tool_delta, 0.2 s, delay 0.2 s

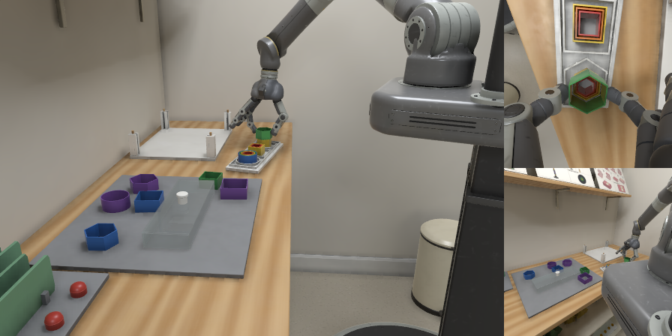R 41 390 1465, -9 99 -8, -95 -6 32, 50, tips 0 -38 175, 30 110 168, 0 35 178, -30 112 168. Camera 472, 0 35 94, 100 1 0

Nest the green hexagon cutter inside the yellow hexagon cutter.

R497499523500500500485t500504499i500500500m500494499r500504497
